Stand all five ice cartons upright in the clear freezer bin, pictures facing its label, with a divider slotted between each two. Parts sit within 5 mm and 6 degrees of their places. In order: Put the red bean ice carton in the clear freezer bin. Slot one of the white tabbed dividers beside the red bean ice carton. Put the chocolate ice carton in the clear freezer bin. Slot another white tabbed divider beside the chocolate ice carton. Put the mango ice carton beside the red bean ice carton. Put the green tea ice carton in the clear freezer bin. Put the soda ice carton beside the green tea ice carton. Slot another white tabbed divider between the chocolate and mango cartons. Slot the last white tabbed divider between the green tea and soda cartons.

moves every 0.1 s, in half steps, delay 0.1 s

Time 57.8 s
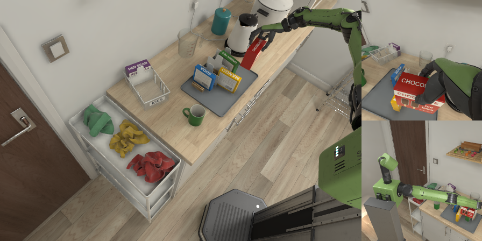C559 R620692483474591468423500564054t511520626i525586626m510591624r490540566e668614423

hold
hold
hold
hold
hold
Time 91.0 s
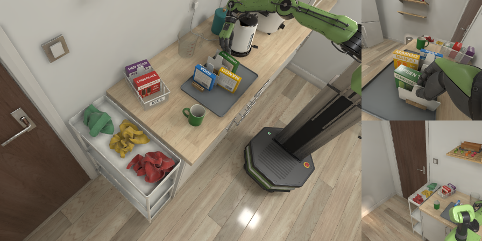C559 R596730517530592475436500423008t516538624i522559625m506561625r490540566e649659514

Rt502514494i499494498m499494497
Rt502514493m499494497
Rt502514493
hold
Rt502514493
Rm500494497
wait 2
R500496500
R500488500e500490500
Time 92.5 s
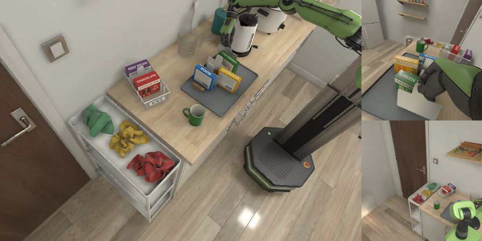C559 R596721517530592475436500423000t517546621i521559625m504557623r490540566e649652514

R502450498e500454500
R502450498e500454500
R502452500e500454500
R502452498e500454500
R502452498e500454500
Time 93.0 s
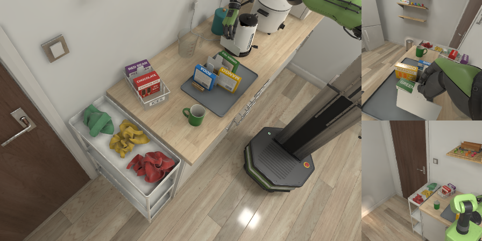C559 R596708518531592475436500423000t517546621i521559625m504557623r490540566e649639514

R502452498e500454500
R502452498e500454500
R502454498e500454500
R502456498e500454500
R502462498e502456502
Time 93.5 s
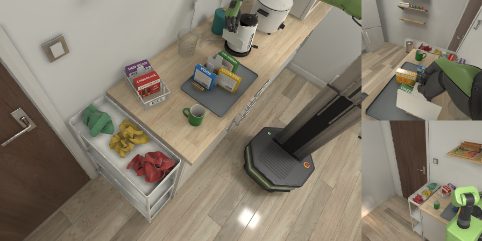C559 R596696517531592475436500423000t517546621i521559625m504557623r490540566e649627514

R502476498e502468502
R500490500
hold
hold
B501500500
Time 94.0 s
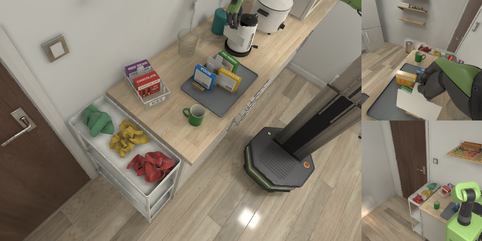C559 R596692517530592475436500423000t517546621i521559625m504557623r490540566e649621514

B505500501
B511500501
B517500502
B523500502
B528500503
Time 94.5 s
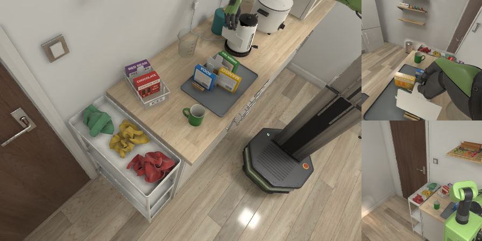C559 R592692514530592475436500423000t517546621i521559625m504557623r490540566e646621511

B533500504
B539500505
B544500505
B548500505
B553500506
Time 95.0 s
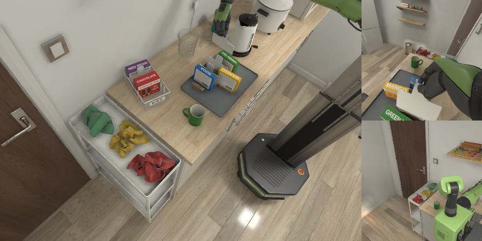C559 R577692498530592476437500422000t517546621i521559625m504557623r490540566e632621497

B558500506
B561500506
B564501507
B567501508
B571501507
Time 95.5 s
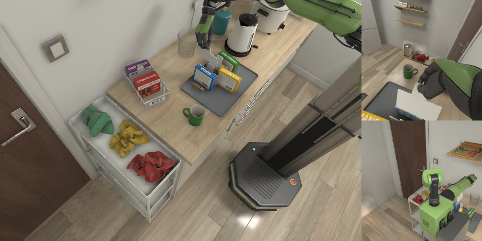C559 R552692472531592477439500420000t517546621i521559625m504557623r490540566e608621474

B573500505
B574500507
B575501508
B576501509
B577501507
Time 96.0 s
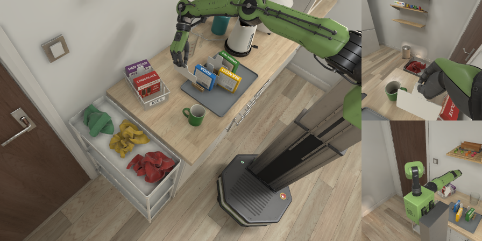C559 R523692439532592477442500419000t517546621i521559625m504557623r490540566e580621443

B577500506
B577501507
B575501508
B575501508
B573500506
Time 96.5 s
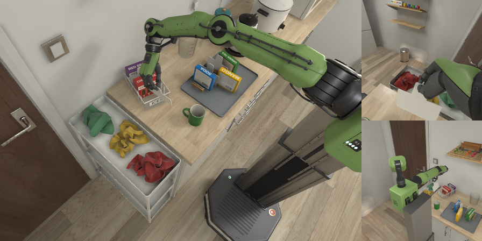C559 R494692405532592478444500417000t517546621i521559625m504557623r490540566e551621410

B570500506
B567501507
B565501508
R502498500 B562500506
B558500504
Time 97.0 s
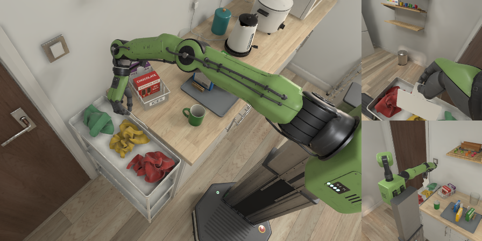C559 R469692374533592479446500416000t517546621i521559625m504557623r490540566e525621379

B554500505
B549500506
B544500505
B539500505
B535500504
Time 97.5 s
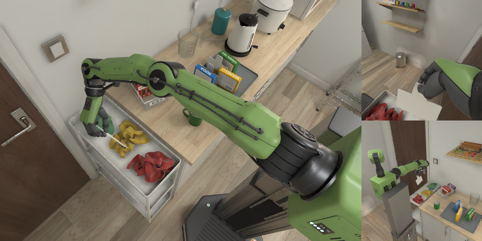C559 R451692350533592480447500415000t517546621i521559625m504557623r490540566e506621356

B529500503
B524500503
B518500502
B512500501
B506500500
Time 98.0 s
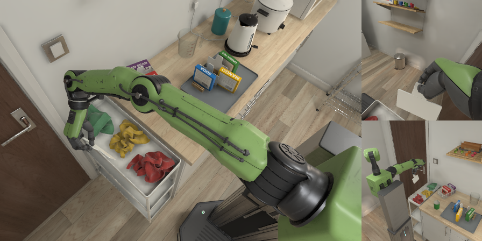C559 R443692338534592480448500414000t517546621i521559625m504557623r490540566e496621344

B501500497
B500500490
B500500479
R501500502 B500500467
B500500457
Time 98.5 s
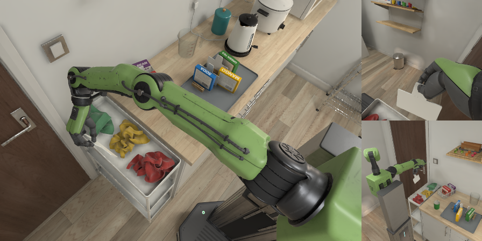C559 R445692344533592479445500416000t517546621i521559625m504557623r490540566e497620345

B500500448
B500500440
R502498502 B500500433
R502498502 B500500427
B500500423
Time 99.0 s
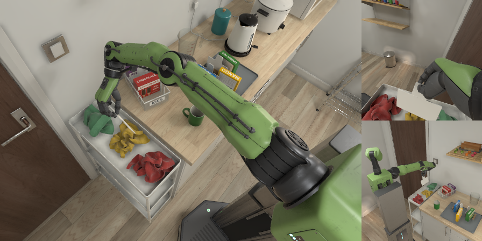C559 R463692377528592472429500430000t517546621i521559625m504557623r490540566e513621365

R502500500 B500500419
B500500418
B500500416
B500500418
B500500420
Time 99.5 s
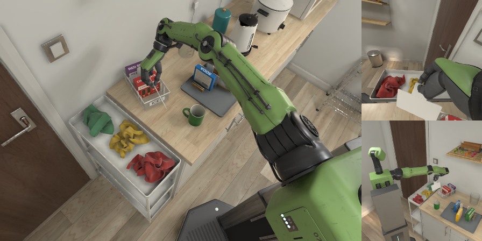C559 R498692414518592465411500454000t517546621i521559625m504557623r490540566e542621388

B500500424
B500500430
B500500437
B500500445
B500500453
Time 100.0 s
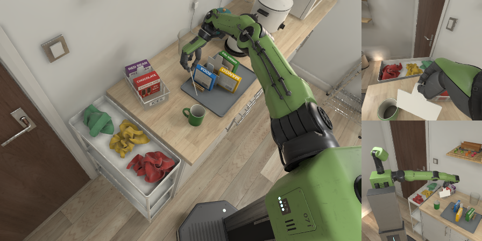C559 R537692437509592462402500478000t517546621i521559625m504557623r490540566e574621401

R497498499 B500500463
R496498498 B500500473
B500500484
R496500498
R496500498
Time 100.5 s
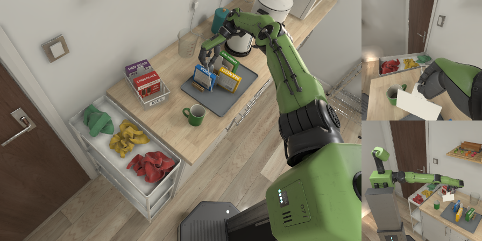C559 R554692443505592461401500488000t517546621i521559625m504557623r490540566e590621404

hold
hold
hold
R480498500500504500500
R453498500500512503500
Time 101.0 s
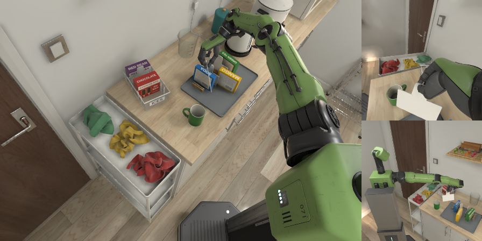C559 R553692443505592461401500488000t517546621i521559625m504557623r490540566e590621404

R418494501499520506500
R396492501499526508500
R383490500500532510500
R382488503500534510500
R384486505501538512500
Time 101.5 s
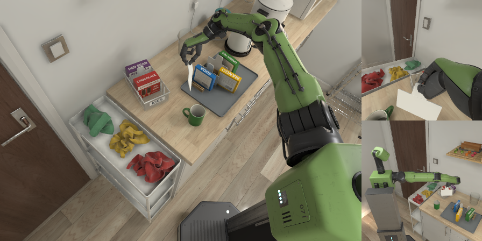C559 R529690443491592461401494510000t517546621i521559625m504557623r490540566e586618404

R384484505502542513500
R384486505504546515500
R388486504505550514500
R402492503506554515500
R422496503508556517500
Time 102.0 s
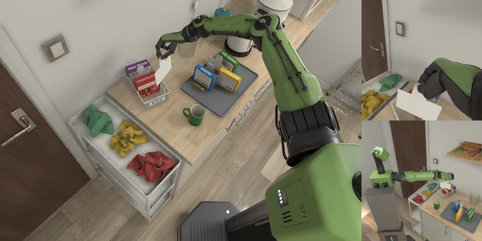C559 R498686445467590472413483547000t517546620i521559625m504557623r490540566e582615404

R444502502509556516500
R464502499510552513500
R483504498509540508500
R495502496506526505500
R499502498502514503500
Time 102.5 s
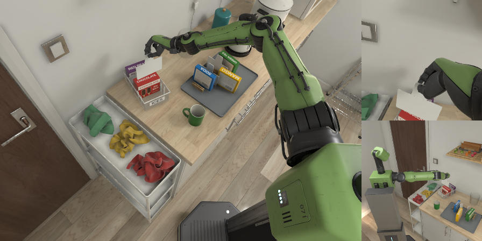C559 R487687446451587496443471577000t517546620i521559625m504557623r490540566e583615404

R500500500501504502500
hold
hold
hold
hold
R500510500e500510500
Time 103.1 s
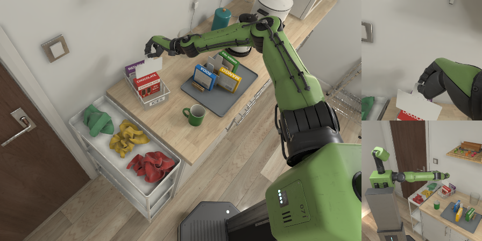C559 R487687446450586498446470578000t517546620i521559625m504557623r490540566e583616404

R500526500e500528500
R500544500e503544500
R500550500e503550500
R498548501e500548500
R497536500e497536500
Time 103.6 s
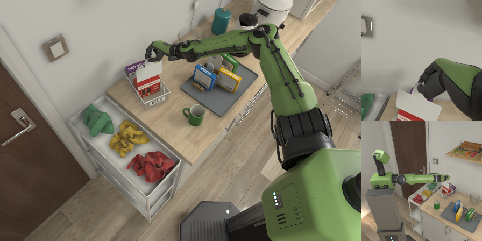C559 R487695446450586498446470578000t517546620i521559625m504557623r490540566e584624404

R499520498e497520500
hold
hold
hold
hold
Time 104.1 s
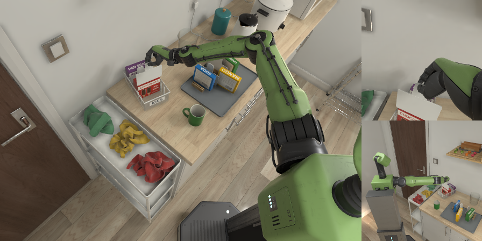C559 R487700446450586498445470578000t517546620i521559625m504557623r490540566e583629404

R500502500501502502500
R502504499502502503500
hold
hold
hold
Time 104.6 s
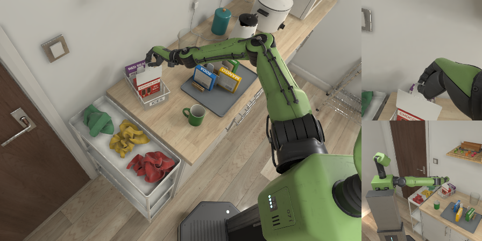C559 R487700446448586500447468578000t517546620i521559625m504557623r490540566e585632404

hold
hold
hold
R500500500503500500500
hold
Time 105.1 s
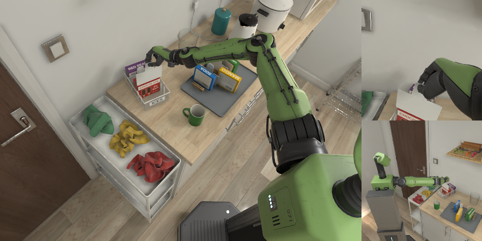C559 R487700446448586500447468578000t517546620i521559625m504557623r490540566e585632404

hold
hold
hold
hold
hold
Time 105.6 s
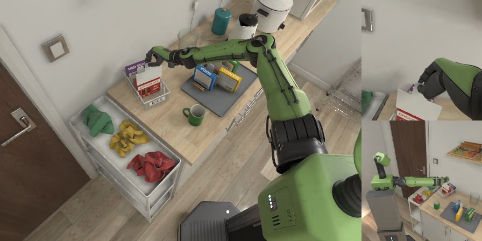C559 R487700446448586501447467578000t517546620i521559625m504557623r490540566e585632404

R500500497497498500500
hold
R500500500500500500500
R500500500
hold
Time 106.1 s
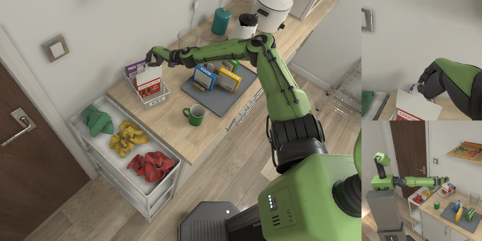C559 R487700446448586500446468578000t517546620i521559625m504557623r490540566e585632404

hold
R500504500
R500514500e500514500
R500524500e500524500
R499522498e500522500
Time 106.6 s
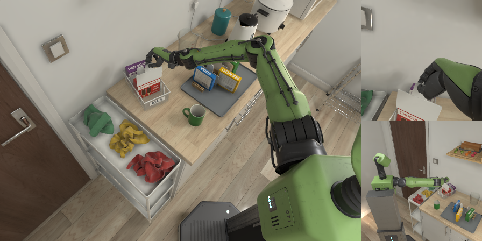C559 R487702446448586500446468578000t517546620i521559625m504557623r490540566e585634404

R499512498e500512500
hold
R502498499
hold
hold
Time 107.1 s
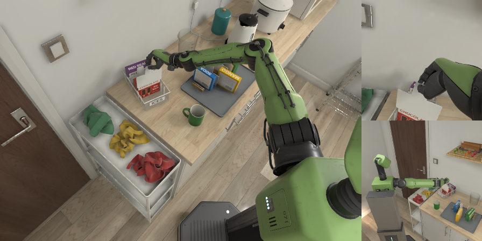C559 R487705446448586500446468578000t517546620i521559625m504557623r490540566e585637404

R500502500
R500512500e500512500
R500526500e500528500
R499538498e500540500
R497540500e500540500
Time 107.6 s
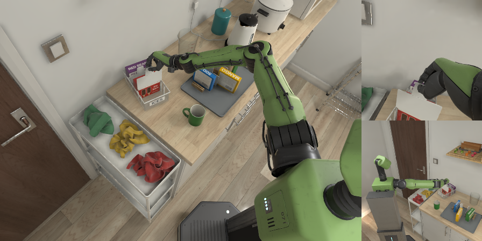C559 R487709446448586500446468578000t517546620i521559625m504557623r490540566e585639404

R498530501e498530501
R500512500
hold
hold
hold
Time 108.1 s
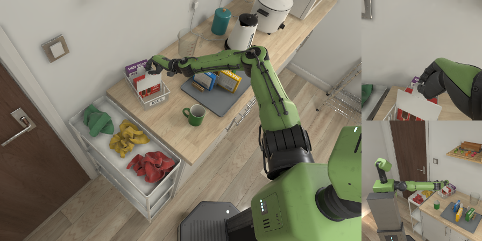C559 R487714446448586500446468578000t517546620i521559625m504557623r490540566e585645404

hold
R500502500
R500510500e500512500
R500526500e500528500
R500544500e502544499
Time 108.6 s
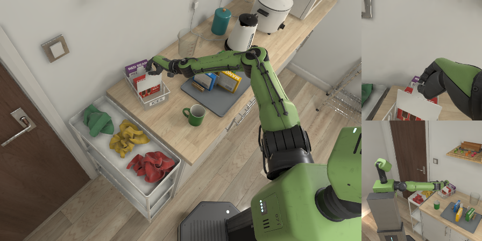C559 R487715446448586500446468578000t517546620i521559625m504557623r490540566e585646404

R499552498e504556499
R497556500e507562500
R497552500e506558498
R498544501e497542500
R497528500e491520502
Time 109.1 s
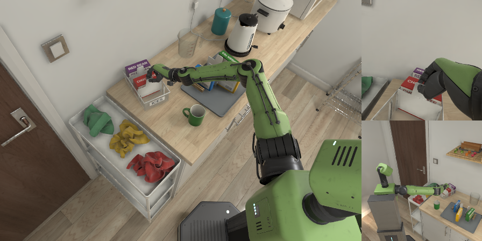C559 R487729446448585500446467578000t517546620i521559625m504557623r490540566e586660404

R497510500
hold
Rm500497499
hold
Ri500494498
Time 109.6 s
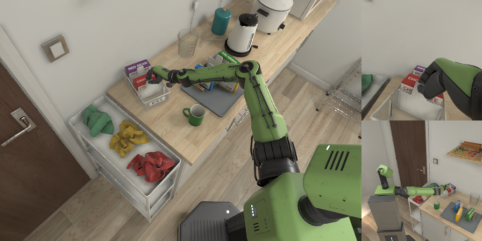C559 R487731446448586500446468578000t517546620i521559625m504557623r490540566e585663404

Rt501508497i500496499m500498499
Rt500501500i500499500m500499500
Rt500499500i500501500m500501500
Rt500498500i500502500m500503500
Rt500497500i499503500m500504500
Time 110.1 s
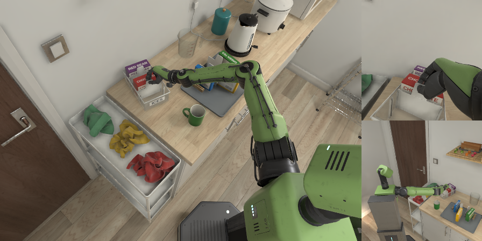C559 R487731446448586500446468578000t517544621i521561625m503559623r490540566e585663404

hold
Ri500501500
Rt499493502i501500500m501501501
R500500500t499490502i502500500m502501501
Rt499490502i502501500m502501501
Rm501501501
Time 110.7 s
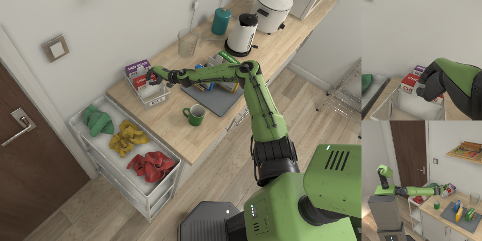C559 R487731446448586500446468578012t516537623i522563625m504563624r490540566e585663404

Rt499496501i501501500m501501501
hold
R500498500
R500486500m500501500e500486500
R500468500e500470500
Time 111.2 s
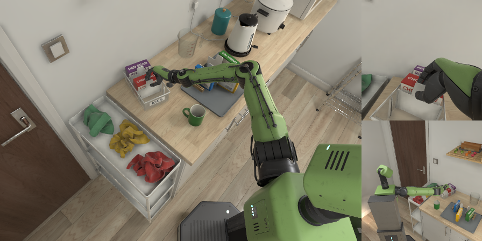C559 R487731446448586500446468578020t515530624i523564625m506564625r490540566e585663404

R500452497e497452500
R502444496e494444502
R503444498e493444500
R504448499e497450500
R504454499e502456499
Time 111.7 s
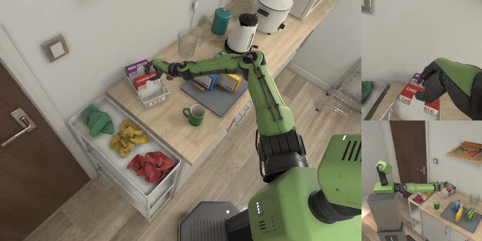C559 R486718446449586500446468578020t515529624i523564625m506565625r490540566e584651404

R505466496e509470498
R503482498
hold
hold
hold
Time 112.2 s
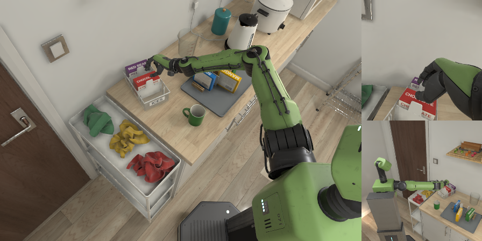C559 R487712446448586500446468578020t515529624i523564625m506565625r490540566e585644404

hold
hold
B500500504
B500500513
B500500525
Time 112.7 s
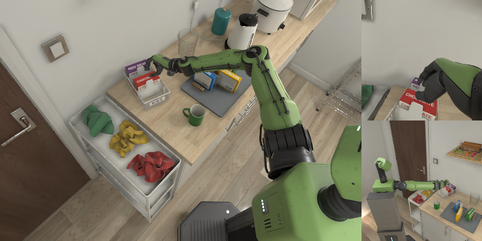C559 R486712445448586500446468578020t515529624i523564625m506565625r490540566e585644404

R498498497 B500500537
R497498495 B500500547
B500500555
B500500562
R501498497 B500500569
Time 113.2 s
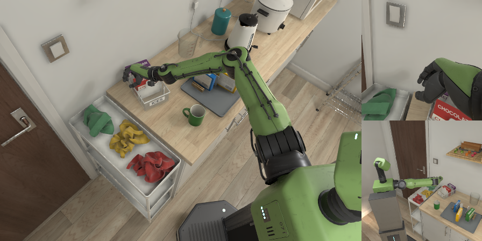C559 R461712424449586491434468568020t515529624i523565625m506565625r490540566e567644400

B500500575
R498500496 B500500579
R499500496 B500500582
B500500583
B500500583
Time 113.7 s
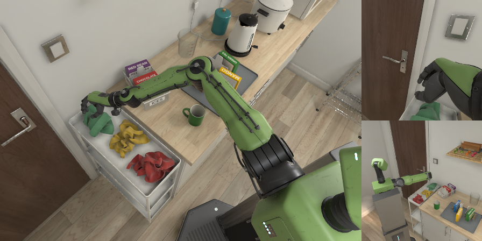C559 R425712377453586478418468547020t515529624i523565625m506565625r490540566e535644385

B500500581
B500500577
B500500573
B500500567
B500500560
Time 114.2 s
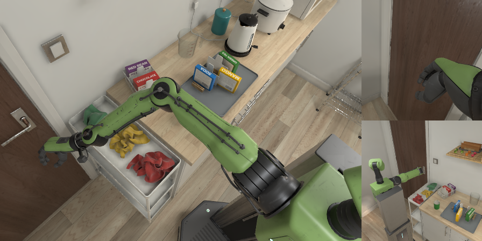C559 R404712323462586466408468522020t515529624i523565625m506565625r490540566e507644360

R502500502 B500500552
B500500543
B500500532
R500498502 B500500521
R499498504 B500500510
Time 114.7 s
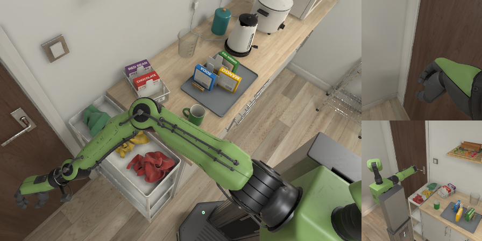C559 R400712290468586460406468507020t515529624i523564625m506565625r490540566e494644341

R501500504 B498500502
B494500499
R501498502 B488500498
B482500497
B476500495
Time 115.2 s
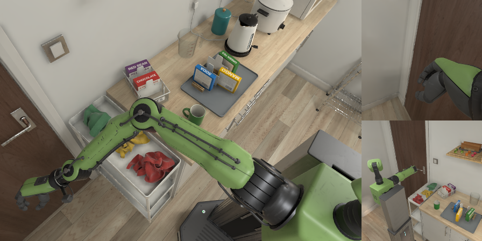C559 R401713291468586460406468506020t515529624i523565625m506565625r490540566e495644342

B470500495
B464500494
B459500494
B454500492
B450500492
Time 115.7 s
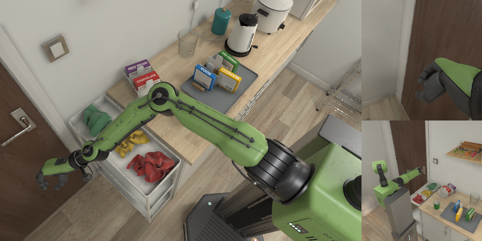C559 R413712309467586460406468508020t515529624i523565625m506565625r490540566e506644356

B446501491
B441501491
B437501491
B434500492
B431501491
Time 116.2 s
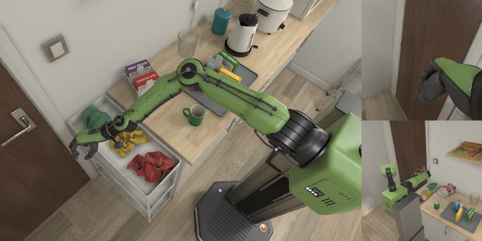C559 R433712339466586461406468511020t515529624i523565625m506565625r490540566e527644382

B428501489
B427501489
B425501490
B424501489
B424501489
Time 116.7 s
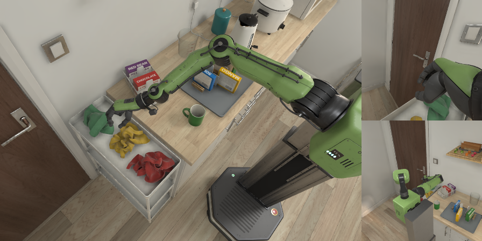C559 R460712375464586463407468515020t515529624i523564625m506565625r490540566e555644414

B423501490
B424501489
B424501489
B425501489
B427501490
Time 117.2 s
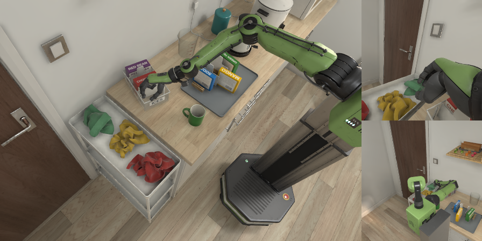C559 R490712412463586464407468519020t515529624i523564625m506565625r490540566e587644447

B429501490
B432501491
B435500491
B439500492
B442500491
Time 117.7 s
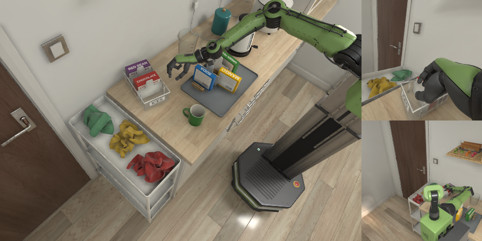C559 R518712443462586465408468522020t515529624i524564625m506565625r490540566e617644476

B446501490
B451501492
B456500494
B460500496
B466500495
